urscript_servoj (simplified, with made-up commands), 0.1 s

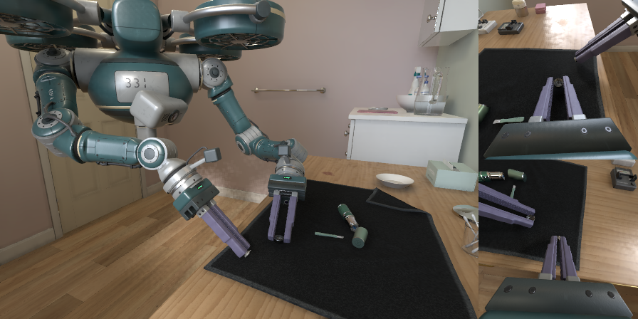R joints 53 -3 -73 62 -143 41 17, 450 144 27, 48 55 -68, 76 -65 0, 6. L joints 3 29 5 91 -109 55 -53, 432 231 25, 68 -50 -54, -60 -80 -1, 20. Torso joints 479. Camera 829 5 291, -91 33 -25, 33 94 0
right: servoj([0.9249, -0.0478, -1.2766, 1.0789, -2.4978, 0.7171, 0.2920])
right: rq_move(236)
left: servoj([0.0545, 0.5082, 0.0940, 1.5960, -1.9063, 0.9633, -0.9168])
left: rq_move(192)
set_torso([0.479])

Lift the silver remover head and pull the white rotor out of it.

right: servoj([0.9220, -0.0517, -1.2780, 1.0628, -2.4944, 0.7055, 0.2846])
left: servoj([0.0581, 0.5013, 0.0890, 1.5649, -1.8942, 0.9546, -0.9405])
left: rq_move(210)
